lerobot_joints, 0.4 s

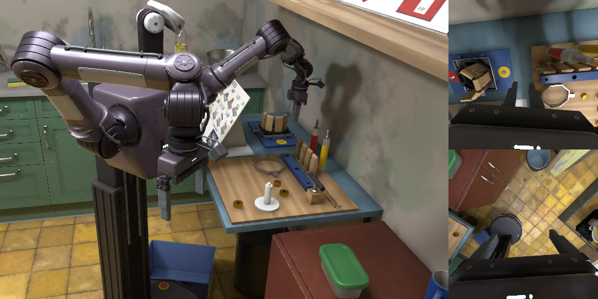R joints -6 143 24 108 -81 54 128, 406 -312 337, 0 0 -100, 0 -100 0, 110. L joints 136 24 101 90 56 43 2, 265 654 172, -3 -2 -100, 58 -82 0, 23. Torso joints 718. Base. Camera 850 -908 842, -45 77 -46, 85 53 5
{"right_j1.pos": -5.6, "right_j2.pos": 143.4, "right_j3.pos": 24.4, "right_j4.pos": 107.8, "right_j5.pos": -80.6, "right_j6.pos": 53.9, "right_j7.pos": 127.6, "right_grip.pos": 100, "left_j1.pos": 136.3, "left_j2.pos": 24.4, "left_j3.pos": 100.8, "left_j4.pos": 90.4, "left_j5.pos": 55.6, "left_j6.pos": 42.7, "left_j7.pos": 1.5, "left_grip.pos": 21, "t1.pos": 718.1, "forward.pos": 0.0, "left.pos": 0.0, "turn_left.pos": 0.0}

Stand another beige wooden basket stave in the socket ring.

{"right_j1.pos": -5.4, "right_j2.pos": 143.4, "right_j3.pos": 24.4, "right_j4.pos": 107.8, "right_j5.pos": -80.7, "right_j6.pos": 54.1, "right_j7.pos": 127.6, "right_grip.pos": 100, "left_j1.pos": 126.9, "left_j2.pos": 6.2, "left_j3.pos": 105.2, "left_j4.pos": 99.2, "left_j5.pos": 62.5, "left_j6.pos": 36.1, "left_j7.pos": -24.1, "left_grip.pos": 21, "t1.pos": 717.4, "forward.pos": -0.1, "left.pos": 0.0, "turn_left.pos": 0.0}
